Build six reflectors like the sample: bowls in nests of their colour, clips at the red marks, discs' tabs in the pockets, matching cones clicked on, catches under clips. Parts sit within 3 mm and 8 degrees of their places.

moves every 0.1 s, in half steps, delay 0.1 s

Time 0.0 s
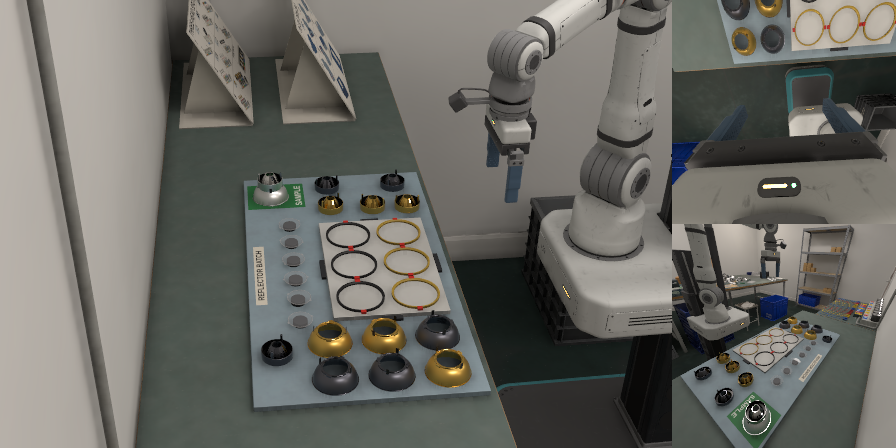C532 R568706613500600500487500599110e636638677

hold
B504500500
B514500500
B525500500
B531500500
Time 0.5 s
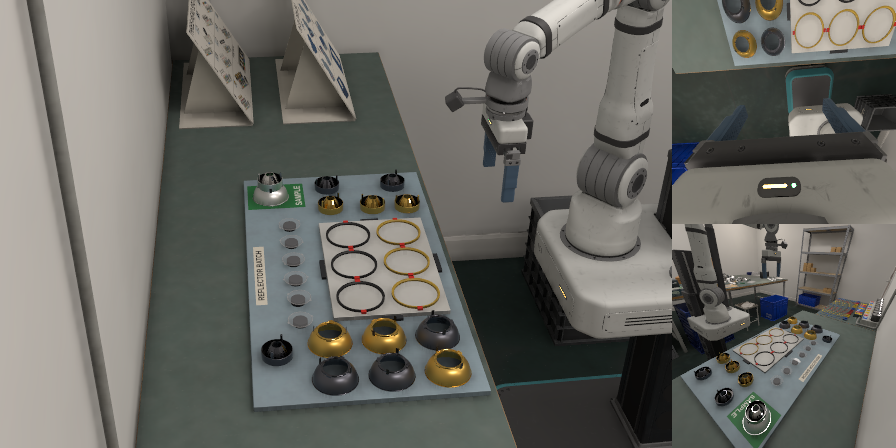C532 R563706613500600500487500599110e631638676

B528500500
B517500500
hold
hold
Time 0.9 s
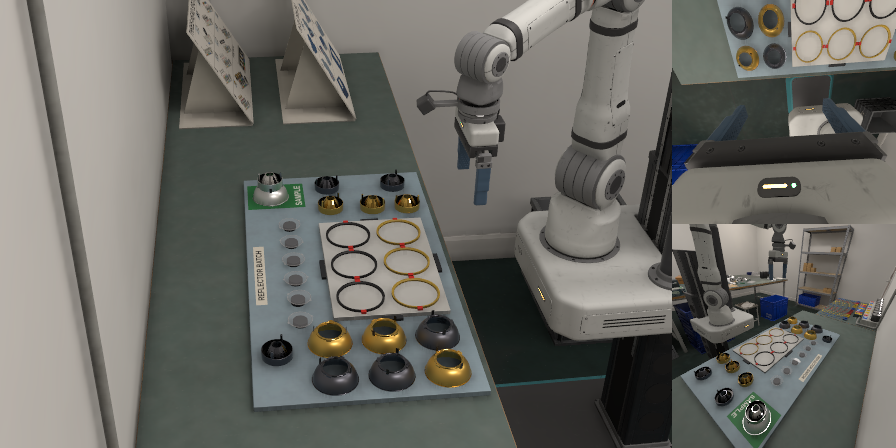C532 R556706612500600500487500599110e623638675

hold
hold
hold
hold
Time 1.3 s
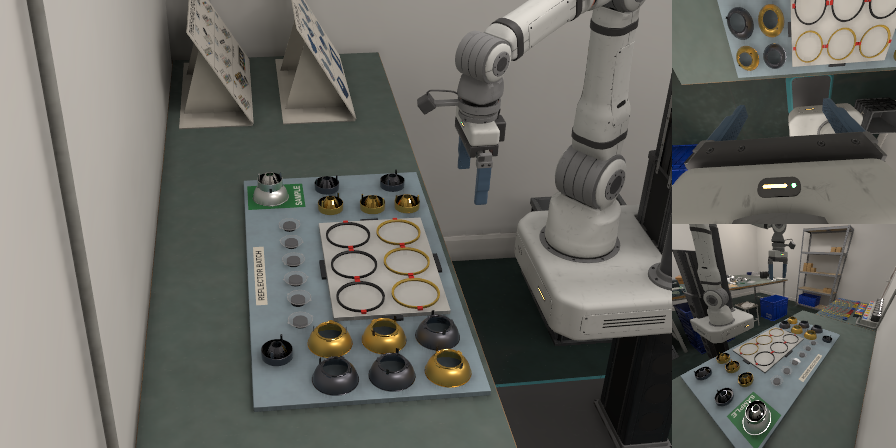C532 R556706612500600500487500599110e623638675

hold
R488510496500496500462
R473522492500490500500
R453546485500482500500
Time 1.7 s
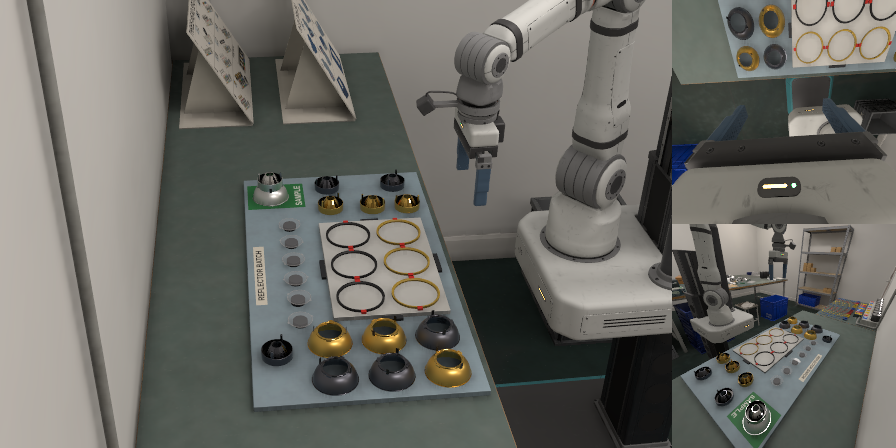C532 R554707611500600500485500599110e622638674

R440566481500476500500
R434580481500472500500
R433584480500470500500
R438586480500472500500
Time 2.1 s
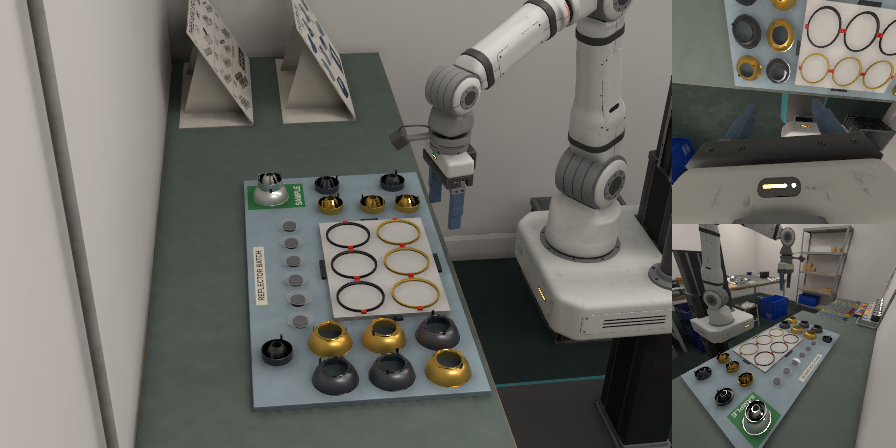C532 R541723607500600500466500594072e610640664

R440588481500472500500
R444590484501472502500
R446592485499470503500
R451594485498470501500
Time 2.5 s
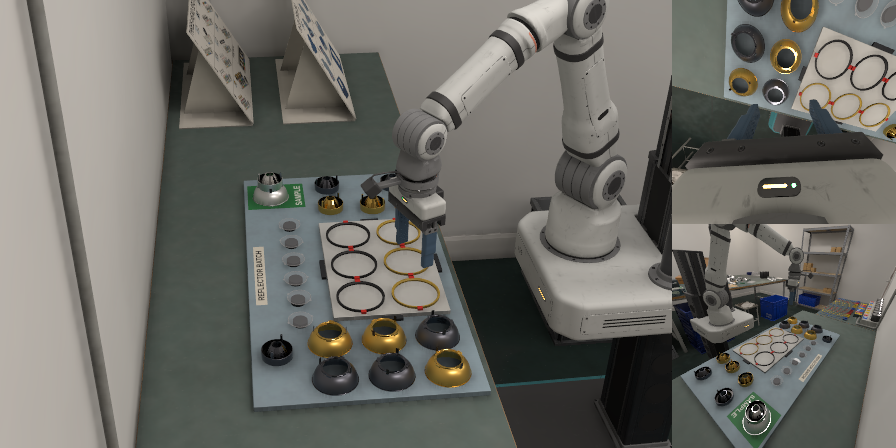C532 R530739604500600501450500587072e599644657

R455596486500472500500
R462596487500474500500
R470590491499474503500
R483570494499480503500
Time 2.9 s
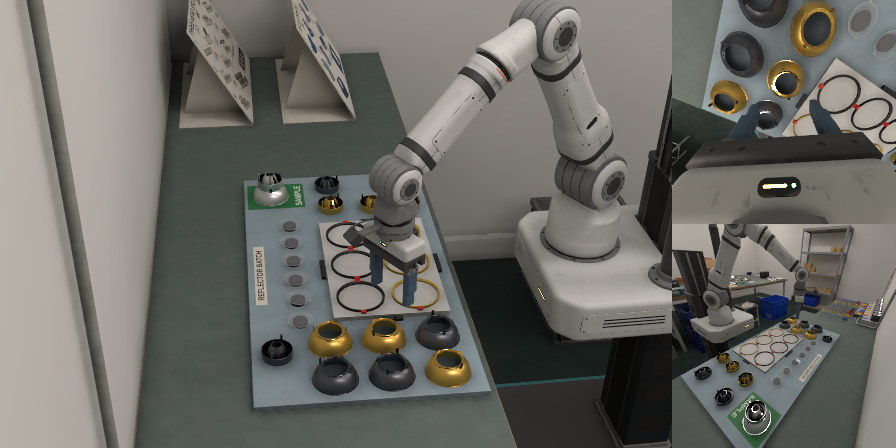C532 R522759601501600500434500575072e586650648

R492550497500486500500
R497532499500490500500
R498520501
hold
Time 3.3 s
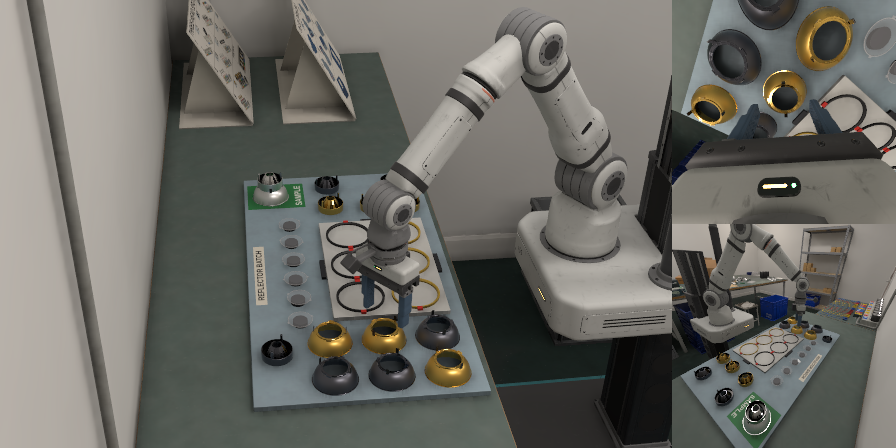C532 R520769600500600500427500568072e580655644

hold
hold
R500500500
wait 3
R500514500
R497526499500502500500
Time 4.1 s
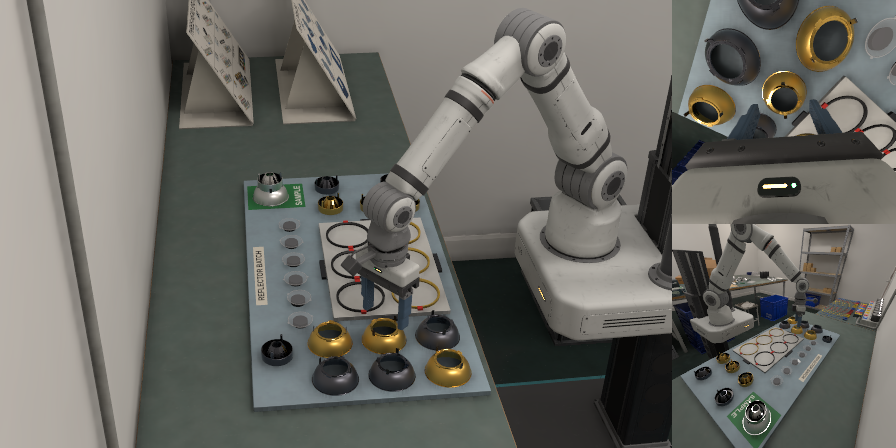C532 R520769600500600500427500568072e580655644

R497532499
R500526500500502500500
R503516501
R500508500
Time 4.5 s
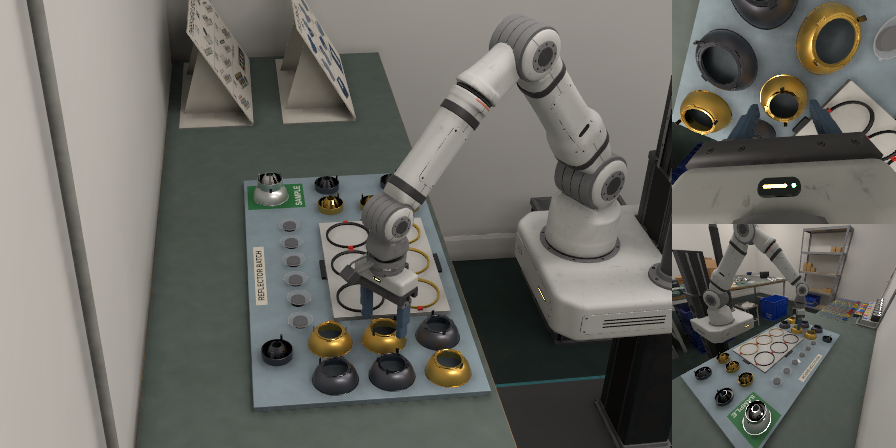C532 R520775600500600500428500569072e577657642

hold
hold
R500498500500500500481
hold
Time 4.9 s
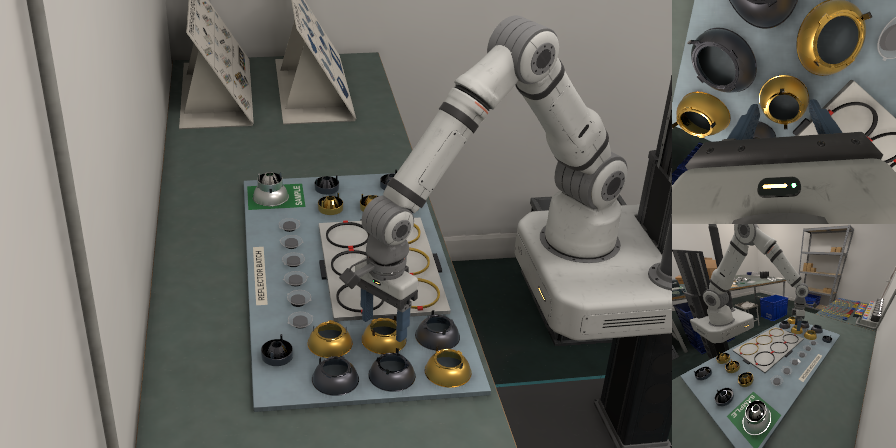C532 R519776600500600500428500569072e577658642

hold
hold
hold
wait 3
R503484507500492500500
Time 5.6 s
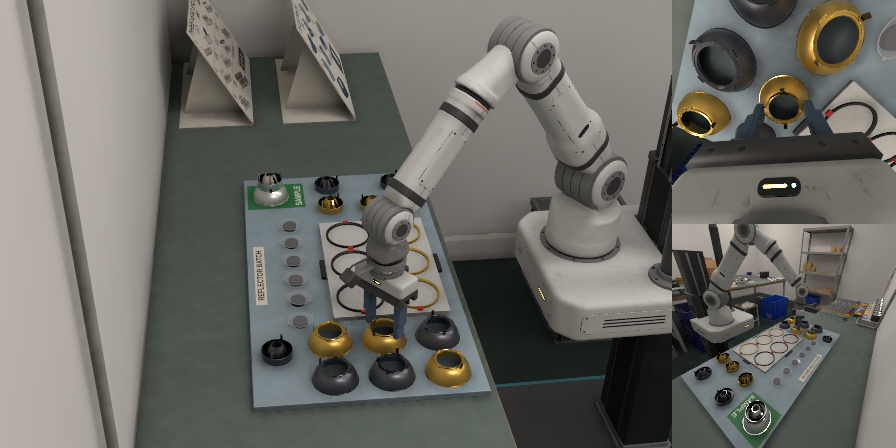C532 R519776600500600500428500569057e577658642

R506468519500484500500
R512458545500474500500
R517462569500468500500
R519470585500464500500
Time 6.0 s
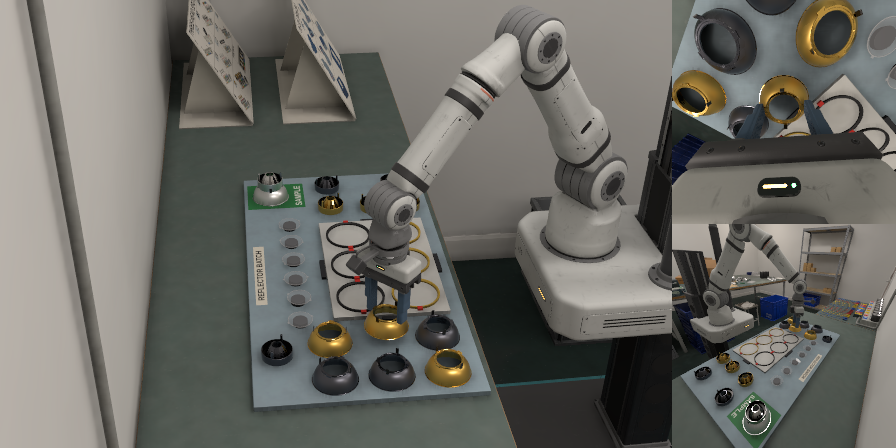C532 R521770606500600500419500559057e580654645

R521478589500464500500
R522488590502464499500
R522494592502464499500
R521498593500464500500
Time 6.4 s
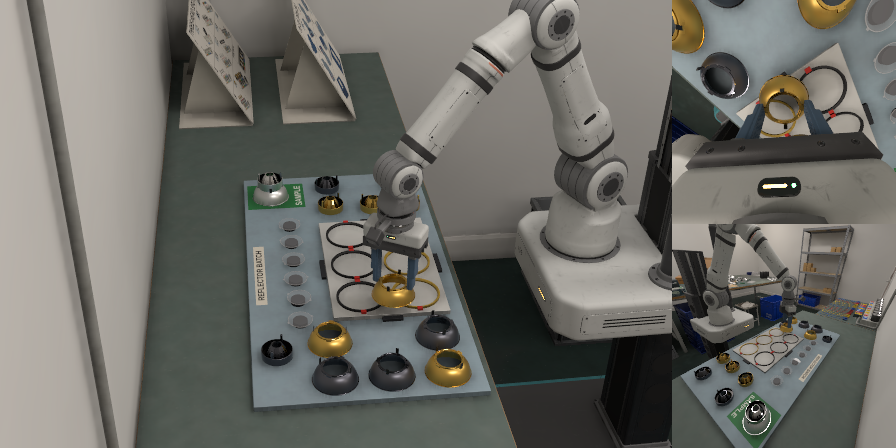C532 R525766624500600500407500536057e587648656

R520500591500464500500
R522502590502464499500
R521504589502464499500
R521508584502466499500
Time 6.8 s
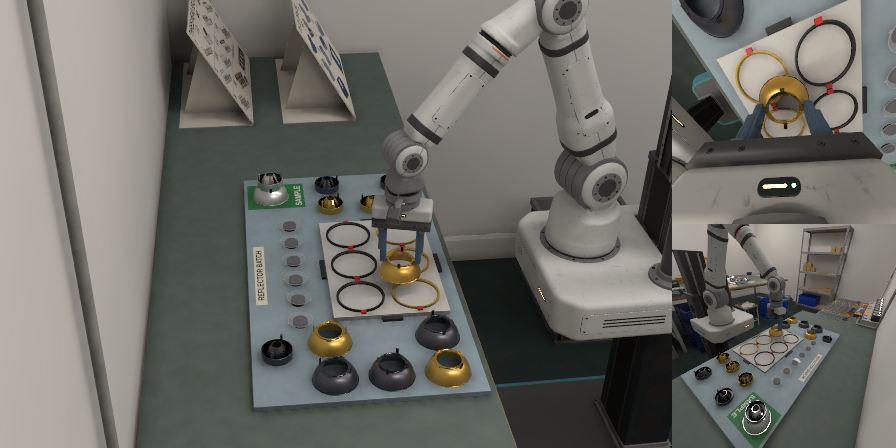C532 R529766643500600500401500512057e592644664

R518510577500468500500
R514510557500476500500
R510508539500484500500
R505506522503490501500
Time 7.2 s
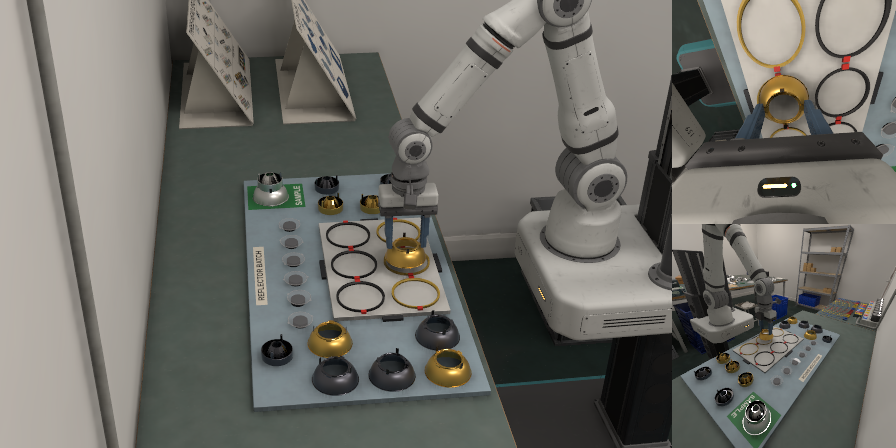C532 R532768657500600499400500491057e595643670

R503506512
R502504504500498500500
hold
hold
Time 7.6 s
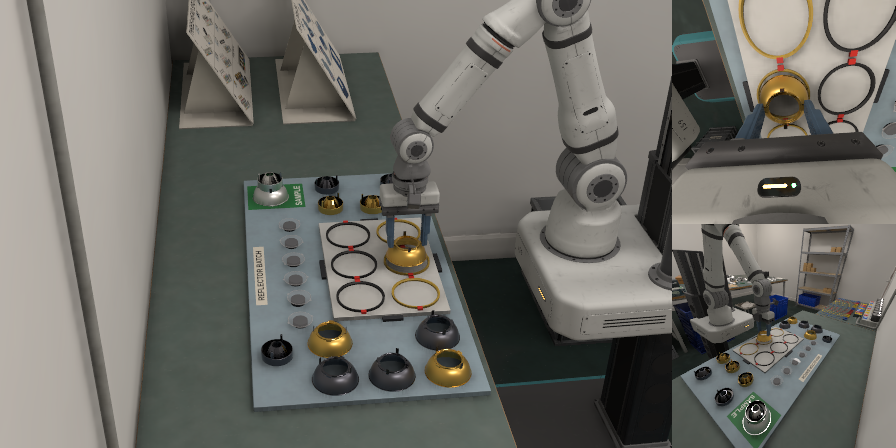C532 R533769659500600500401500489057e595643671

hold
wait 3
R500504500
R503510501
R503516501
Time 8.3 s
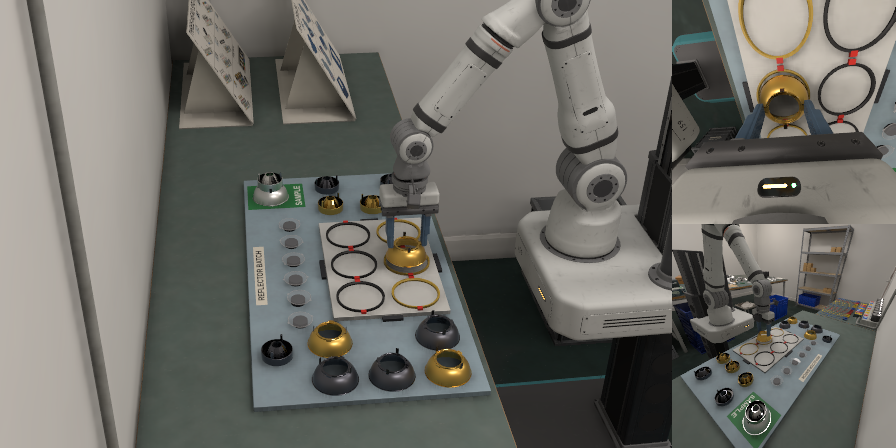C532 R533770659500600500401500489057e594643671

R500516500
R500514500
R500510500
hold
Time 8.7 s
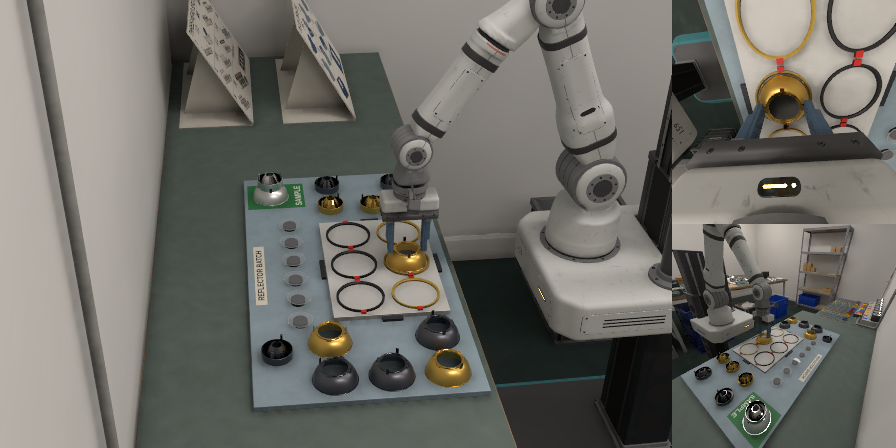C532 R533773659500600500401500489057e592644670

R501504502500500500510
R501502502502500499509
R501502502
R500500500500500500500
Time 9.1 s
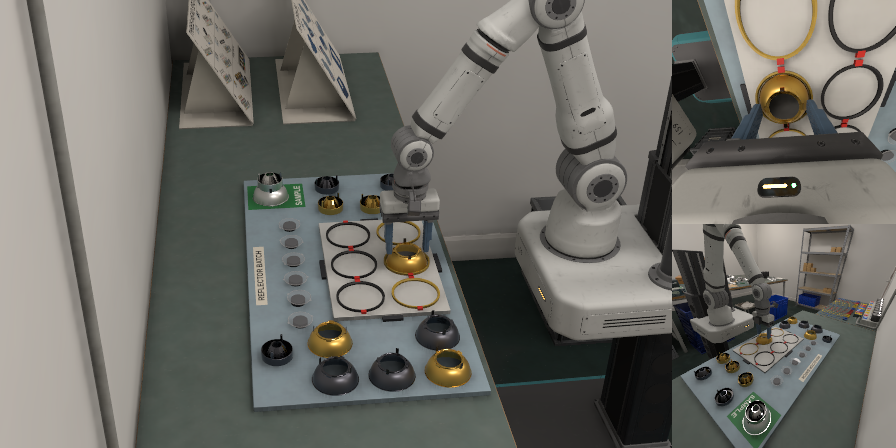C532 R533773659500600500401500488066e592644670

hold
hold
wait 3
R500484500500500500506
R501470493500498500500
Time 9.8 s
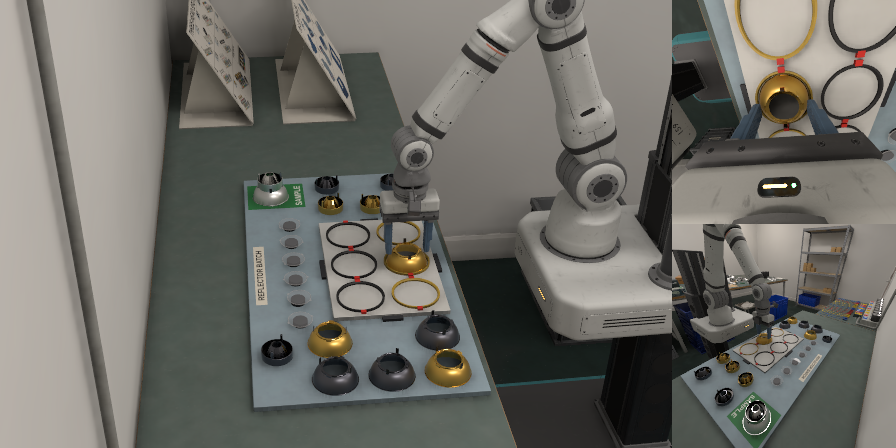C532 R533773659500600500401500488066e593644670

R506466467500492500500
R510476435500486500500
R514486408500480500500
R517492394500476500500
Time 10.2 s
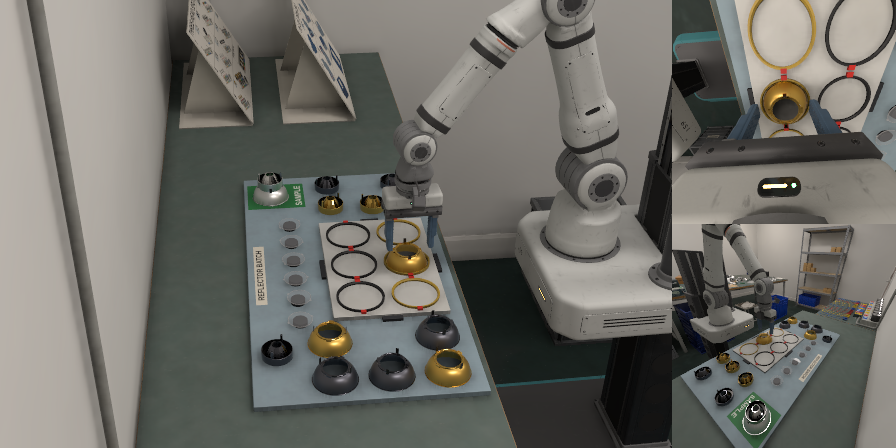C532 R534767650500600500402500482072e597643668

R519496388500476500500
R519500387499476498500
R519502387499476498500
R519502387497474499500
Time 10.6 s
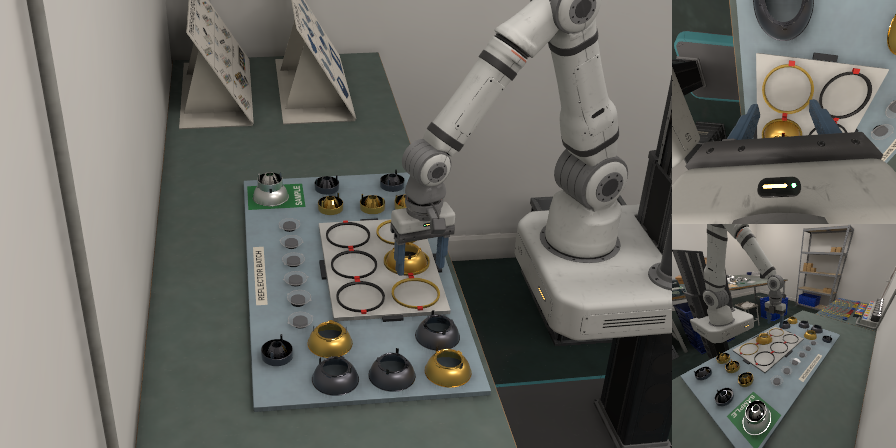C532 R538767628500600501406500466072e596644659

R519504387498474501500
R519506388498476501500
R519508387500476500500
R519508387499476498500
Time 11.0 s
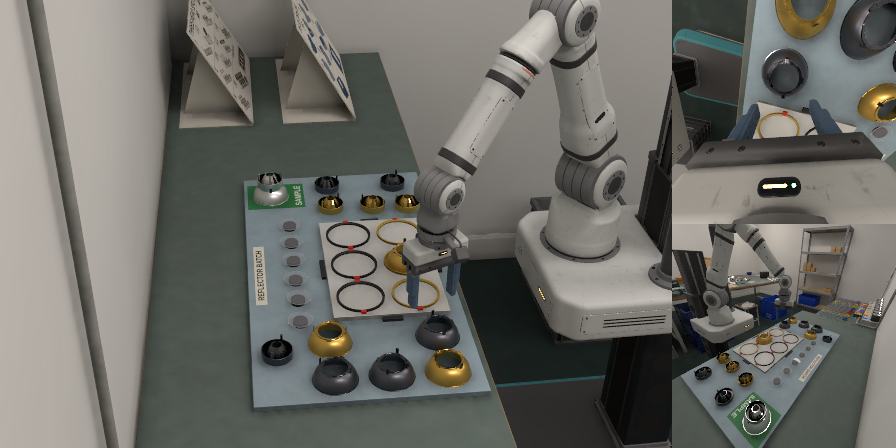C532 R543767605500600501413500450072e594647649

R516510392497476499500
R516512403497478499500
R513510426498484501500
R509508449500490500500
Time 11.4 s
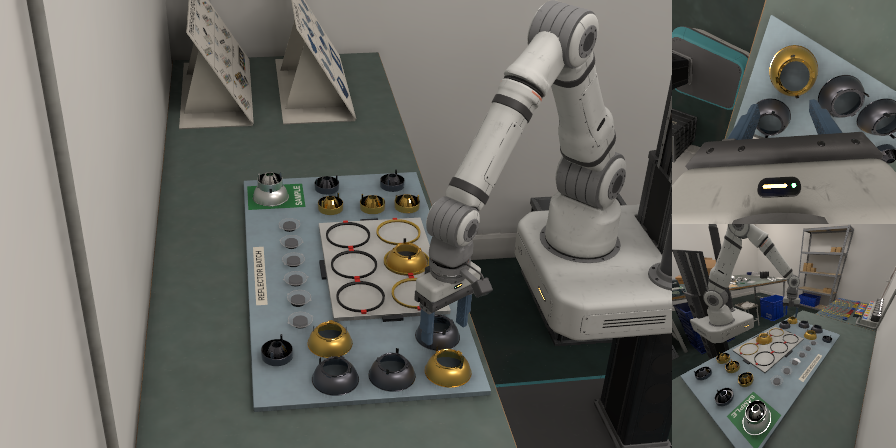C532 R546769586500600500422500438072e593651640

R504506472500494500500
R501506487
R500504494
hold
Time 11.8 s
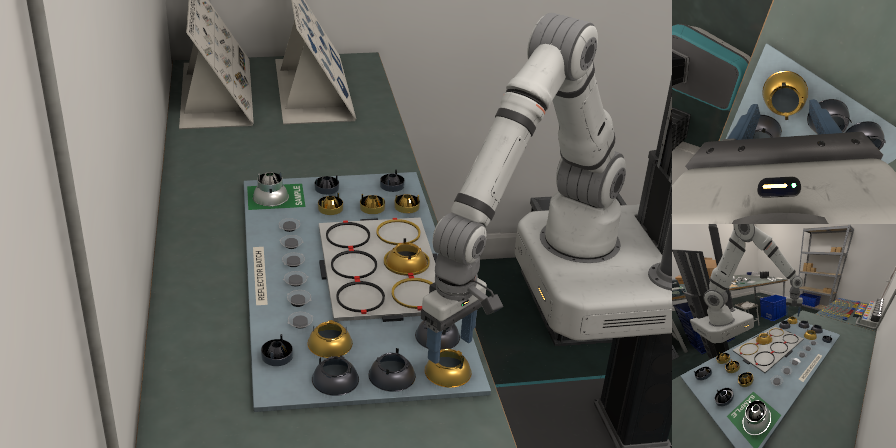C532 R547771579500600501425501434072e592653635

hold
hold
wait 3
R500510500
R500518500
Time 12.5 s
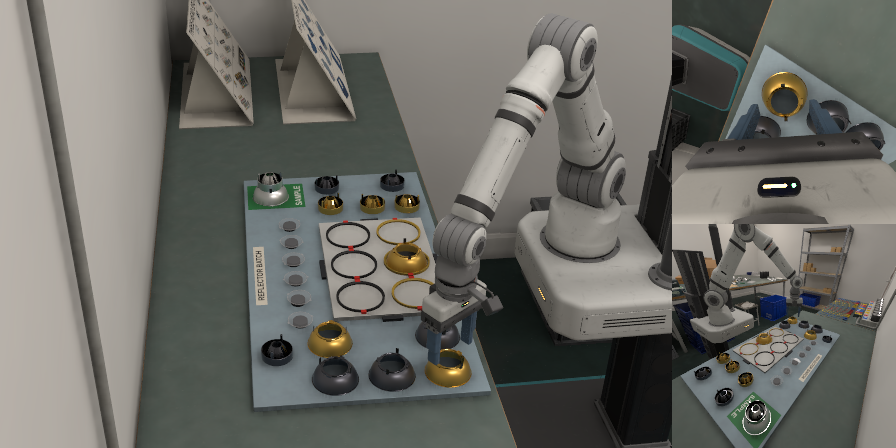C532 R547771579500600500425500434072e592654634

R502522499
R500518500
R500512500
R500508500
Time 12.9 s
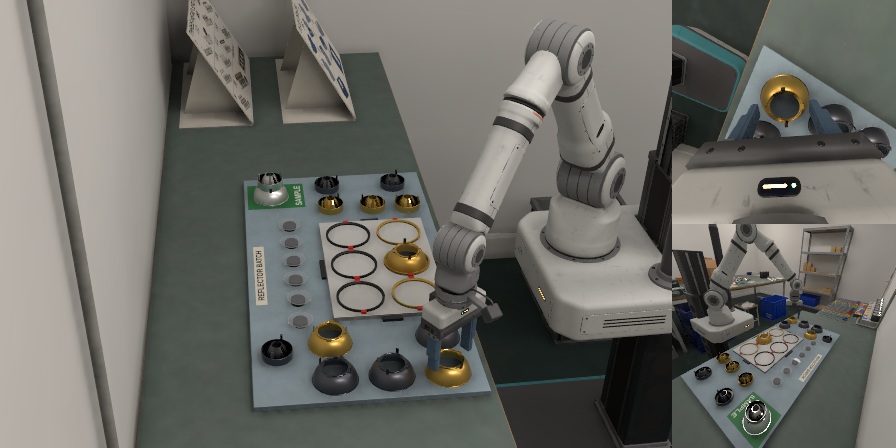C532 R547775579500600501425500434072e590655633

hold
hold
R500498500498500501482
hold
R500498500500500500500
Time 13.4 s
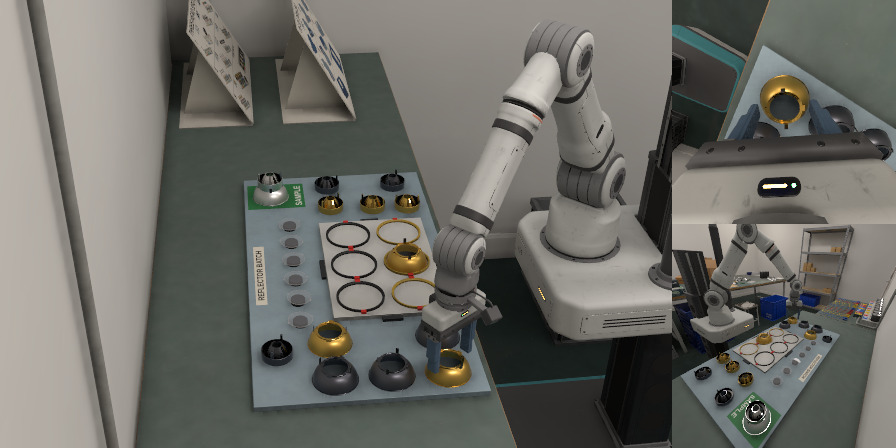C532 R547776578500600500425500434071e590655633

hold
hold
hold
R498478501500504500496
R499454507500510500500
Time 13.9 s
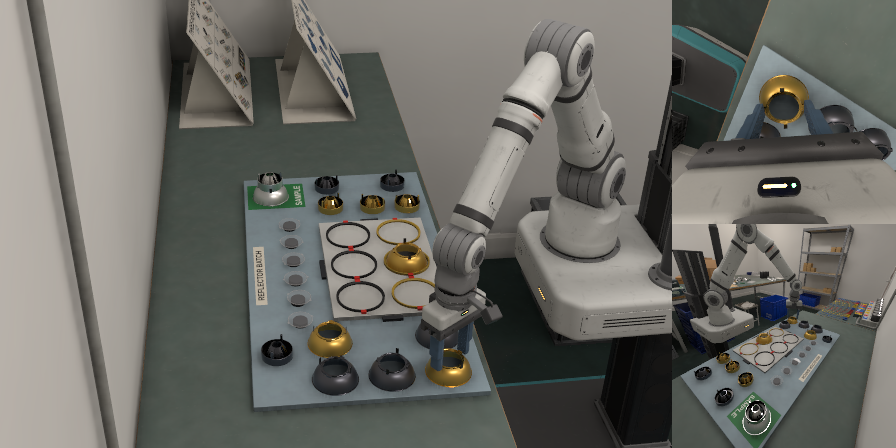C532 R547775578500600500425500434057e591655633

R496430528500518500500
R491422551500524500500
R482436578500530500500
R480460599500530500500
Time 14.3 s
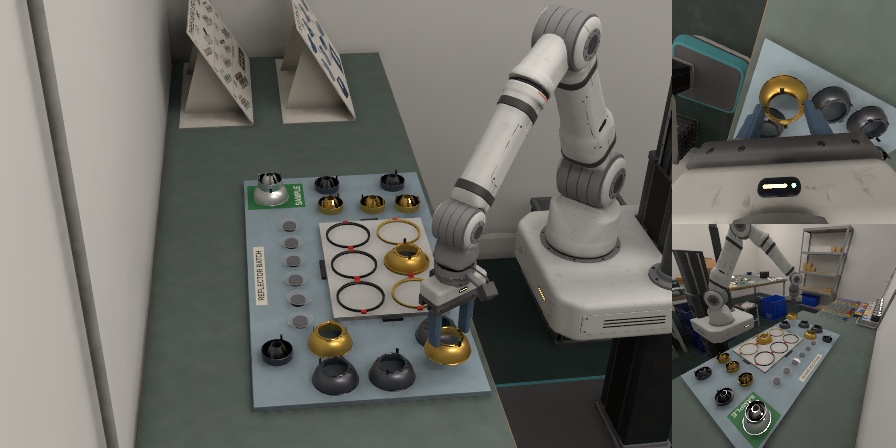C532 R546762585500600500417500445057e596648644

R480488610502530499500
R479504612502530499500
R478518610502530499500
R477526609500530500500
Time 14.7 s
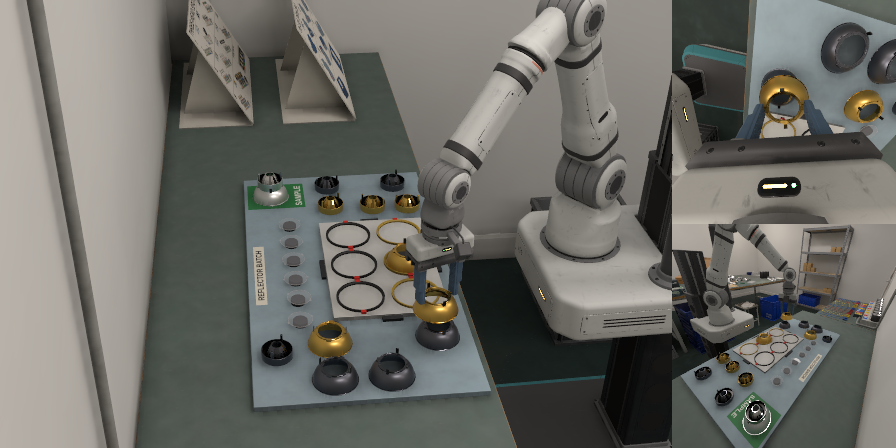C532 R541759607500600500407500464057e598644655

R479532603500530500500
R481534592501526502500
R487530568503520501500
R492522544503514501500
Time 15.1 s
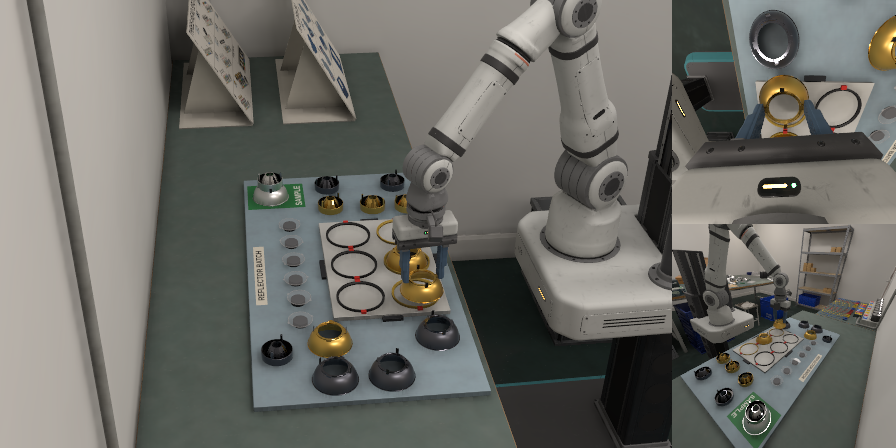C532 R537765625500600499402500481057e596644660

R495514526
R497510514500504500500
hold
R500502500
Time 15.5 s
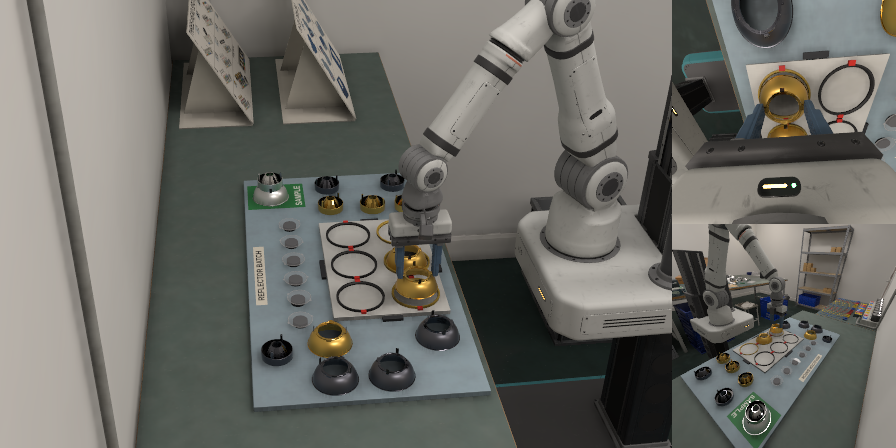C532 R536769632500600500401500488057e594644661

hold
hold
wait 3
R500504500
R500510500
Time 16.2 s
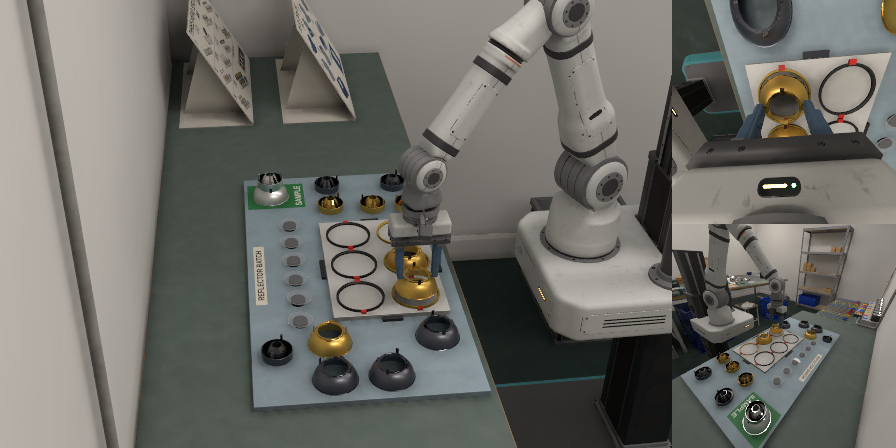C532 R536769632500600500401500488057e594644661

R500516500
R500518500
R500514500
R500510500
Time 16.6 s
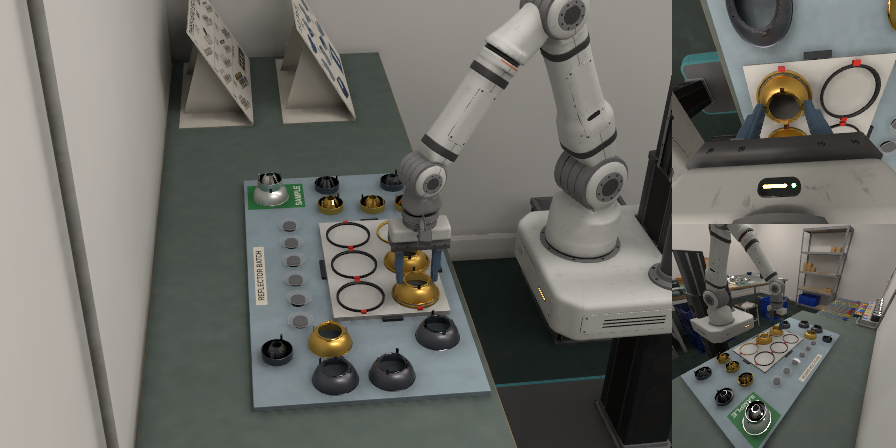C532 R536772632500600500401500488057e592645660

hold
R500502500500500500510
hold
hold
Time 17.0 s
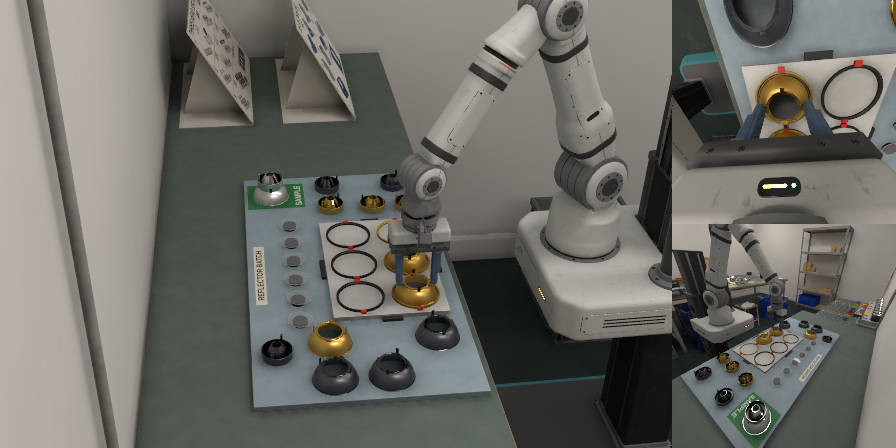C532 R536773632500600500401500488061e591645660

hold
hold
hold
R501482497500498500505
R504468490
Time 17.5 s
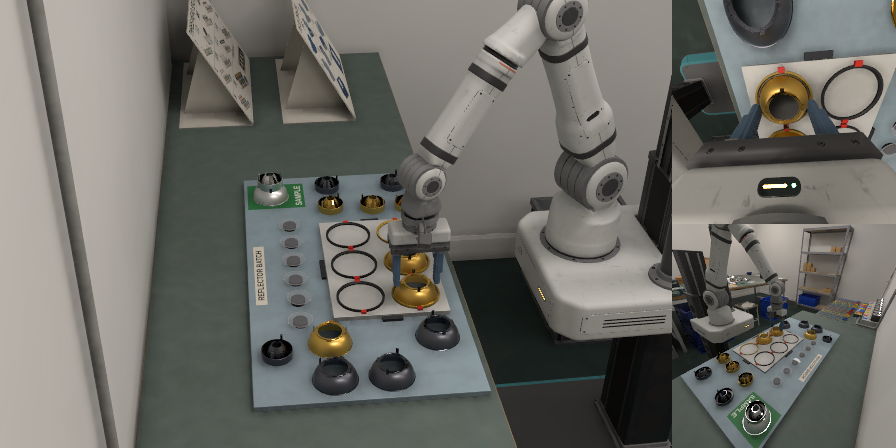C532 R536772632500600500401500488072e592645660

R511462463500494500500
R517470437500488500500
R524486415500486500500
R527500407500486500500
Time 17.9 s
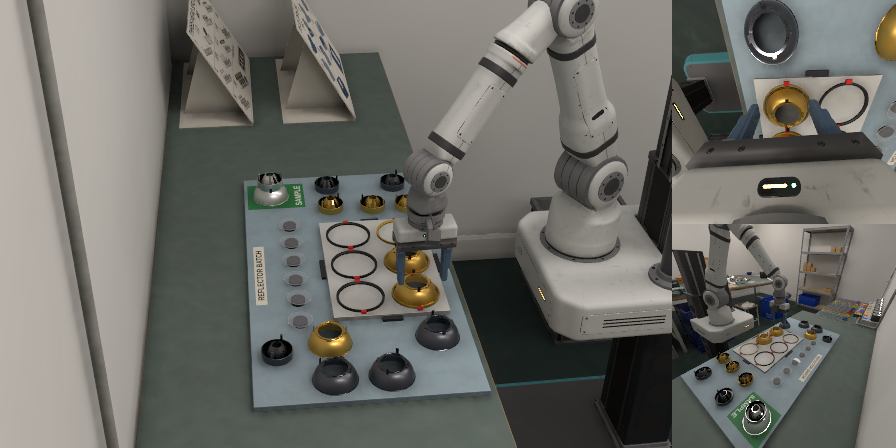C532 R539766621500600500402500481072e596644658

R525512412500486500500
R521516424500488500500
R515516446499492498500
R510514466499494498500
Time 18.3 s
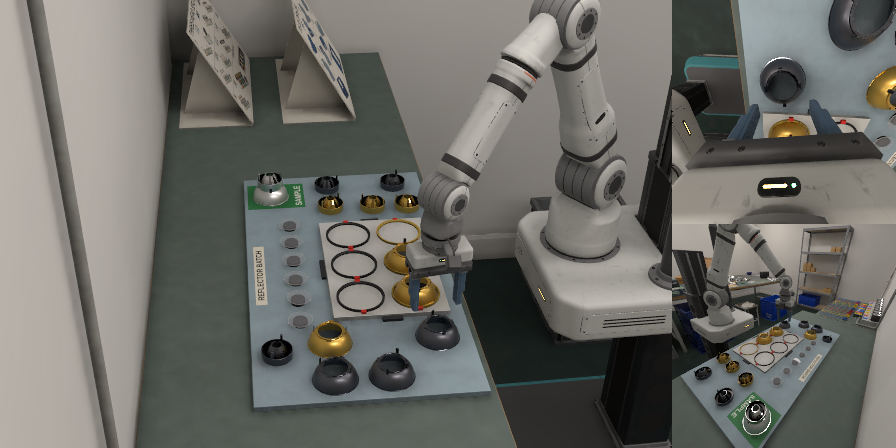C532 R544769605500600501404500473072e594647650

R506510483
R503508492498498501500
hold
hold
